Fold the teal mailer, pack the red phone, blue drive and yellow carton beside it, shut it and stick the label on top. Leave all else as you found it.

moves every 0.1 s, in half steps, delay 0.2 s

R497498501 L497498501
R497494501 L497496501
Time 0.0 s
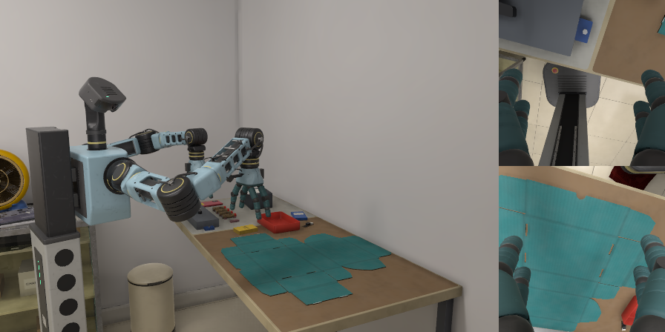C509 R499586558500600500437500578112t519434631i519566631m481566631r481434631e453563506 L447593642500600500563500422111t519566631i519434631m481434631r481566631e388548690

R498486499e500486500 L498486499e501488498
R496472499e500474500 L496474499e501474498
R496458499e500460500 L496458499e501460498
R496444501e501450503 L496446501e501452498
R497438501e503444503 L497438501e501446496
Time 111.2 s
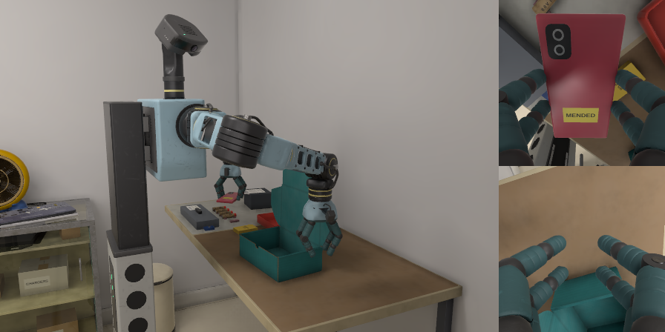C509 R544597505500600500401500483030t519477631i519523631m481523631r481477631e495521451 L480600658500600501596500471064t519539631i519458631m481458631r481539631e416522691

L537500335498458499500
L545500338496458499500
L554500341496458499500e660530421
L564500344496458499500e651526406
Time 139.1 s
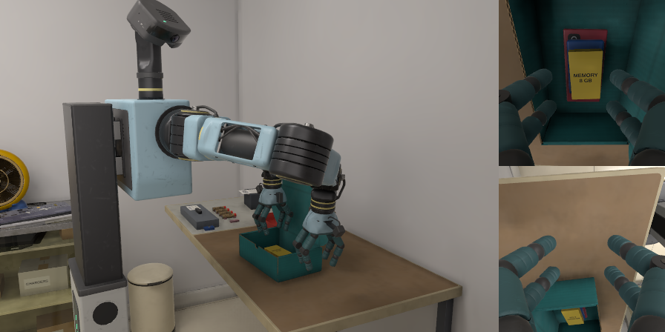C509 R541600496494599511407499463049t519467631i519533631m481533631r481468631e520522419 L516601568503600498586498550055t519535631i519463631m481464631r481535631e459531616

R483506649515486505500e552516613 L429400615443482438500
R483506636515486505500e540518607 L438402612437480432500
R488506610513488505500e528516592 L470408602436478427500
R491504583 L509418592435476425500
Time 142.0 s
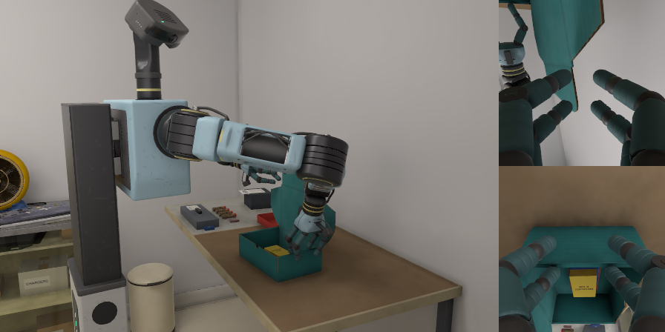C509 R538611535487596523413500450049t519467631i519533631m481533630r481468630e536531452 L521568603582526448556487582019t519518631i519483631m481482630r481517631e402535634

Rr500498501 L521510469
L521512469
L521510469
L520510471
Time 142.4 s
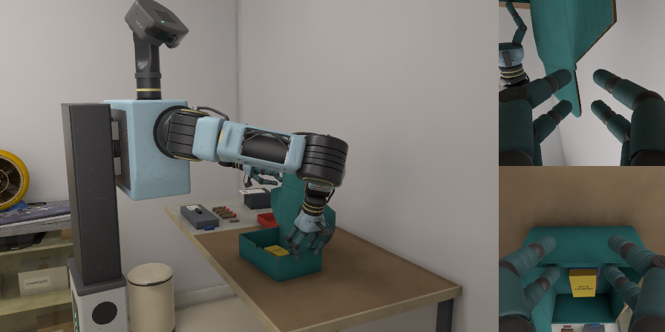C509 R538611535486596523413500450049t519467631i519533631m481533631r481468631e536531452 L524569600582526449555487582020t519518632i519482631m481482631r481518631e405536634

Rr500497502 L520508473
L513508475511504493500
Rm500501501 L503508478532510479500
Rm500501501r500496501 L491508478553518468500
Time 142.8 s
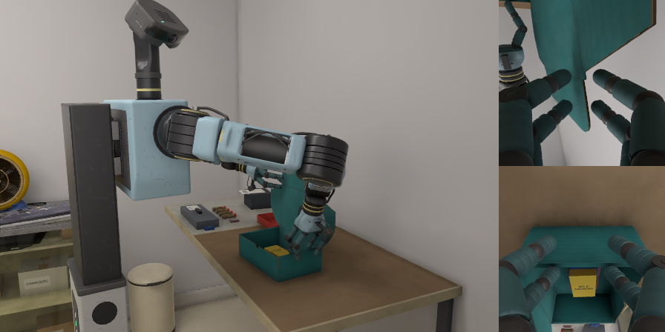C509 R538611535486596523413500450049t519467631i519533631m481533631r481468631e536531452 L527571595582526449555487582020t519518632i519482631m481482631r481518631e408538634

L483504475564520463500
L476502473569522460500
L469502468571522459500
Rr500495501 L467504467572522455500
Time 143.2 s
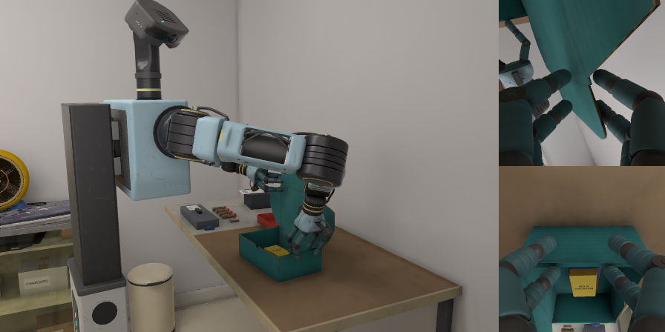C509 R538611535487596524413500450049t519467631i519533631m481533631r481468631e536531452 L526572592582526449557460571020t519518632i519482631m481482631r481518631e408540633

L469506468575524454500
L476508473575524454500r500498499
L482508477577524454500i500502500
L487510481577524454500r500495499
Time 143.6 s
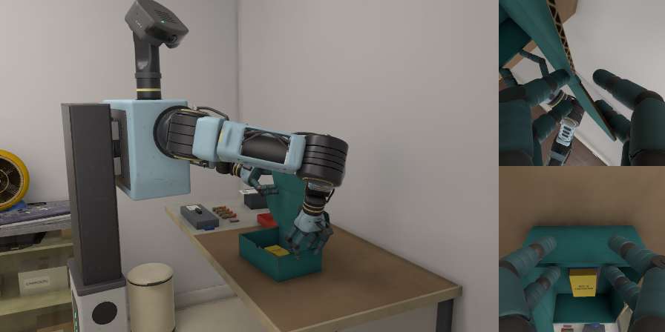C509 R538611535487596524413500450049t519467631i519533631m481533631r481468631e536531452 L521572587582526449549423540021t519518632i519480631m481482631r481521632e403541632

Rm500502501 L491512482577524454500i500505499r500492498e490516492
Rr500495500 L494516485577524454500i500507499r500490498e492520491
L496518488578524453500i500508498r500489497e491522489
L496520492569522458500i500509498r500488497
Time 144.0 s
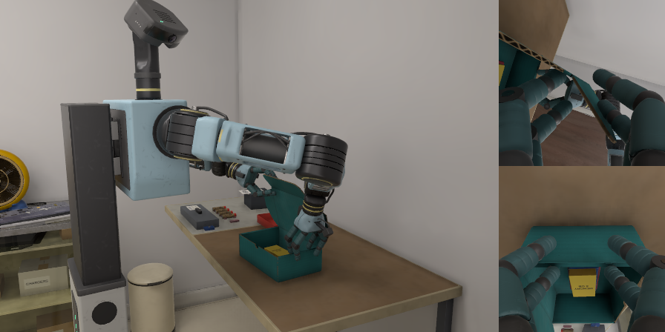C509 R538611535487596523413500450049t519467631i519533631m481532631r481467631e536531452 L517574584582526449529404498025t519518632i519477632m481482631r481525632e400544631

Rr500495501 L496524494554518466500i500510498r500488497
Rm500503501 L499526497543514474500i500511498r500487497
L501526498535512478500r500487496
L503522499529508483500i500507498r500487496
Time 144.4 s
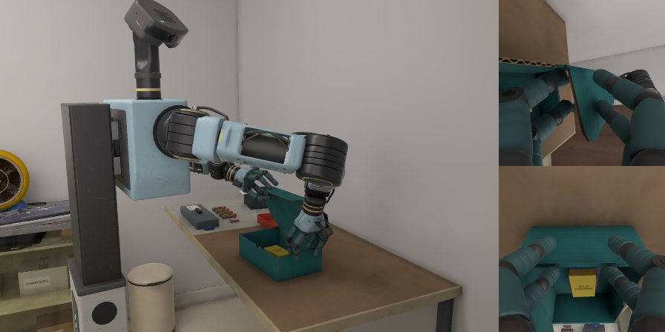C509 R538611535486596523413500450049t519467631i519533631m481532631r481467631e536531452 L516577583582526449503409459023t519518632i519479632m481482631r481522632e399547629

Li500504499
L498506506494498504500i500501500r500488496
Rm500504501 L492500518463488523500i500499500
L483490537438482538500i500497501
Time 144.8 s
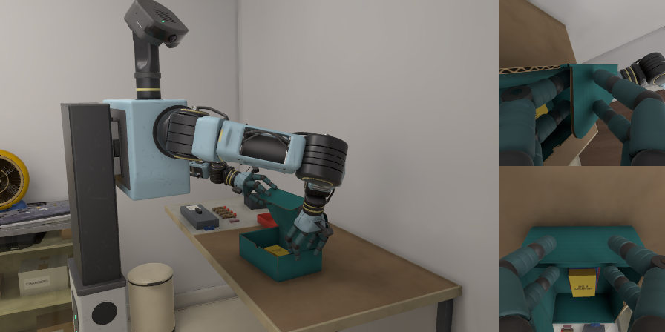C509 R538611535486596523413500450049t519467631i519533631m481532631r481467631e536531452 L516580583582525449491417445014t519518632i519488630m481482631r481519631e398551627

Rr500494501 L478478552425478546500i500495501
L475468567426478544500i500495501
L475462578433478541500i500496501
Rm500504501 L469470585444482534500r500495499
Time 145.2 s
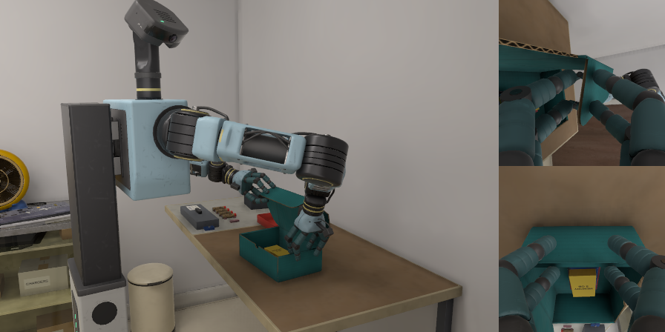C509 R538611535486596523413500450049t519467631i519533631m481533631r481467631e536531452 L514579587582526449509406468015t519518632i519486630m481482631r481515630e396548628

L456480586457486526500r500498499
L455490569471492517500i500499500r500504501
Rm500504501 L469494542r500508502
Rr500493501 L486498516492498504500
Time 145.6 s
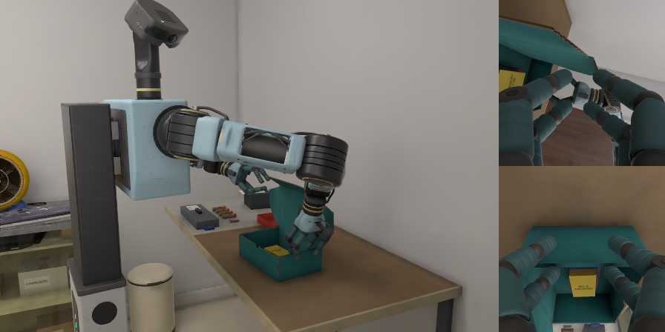C509 R538611535486596523413500450049t519467631i519533631m481533631r481468631e536531452 L509574600582526449531405502019t519518632i519483631m481482631r481509629e390540630

Lr500505502
Lr500503501
hold
hold
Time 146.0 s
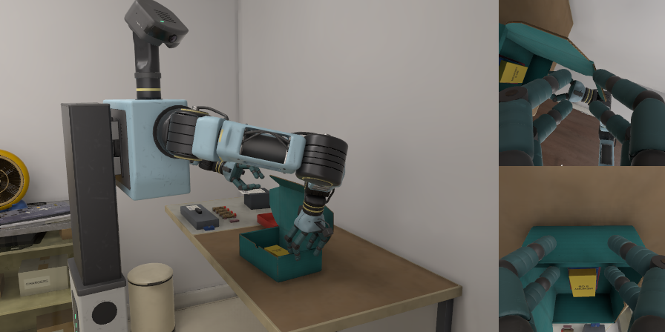C509 R538611536487596523413500450049t519467631i519533631m481533631r481468631e536531452 L505573606582526448535407509020t519518632i519482631m481482631r481516630e387536630

Rm500505501r500492501
L503500497
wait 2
L503500499
hold
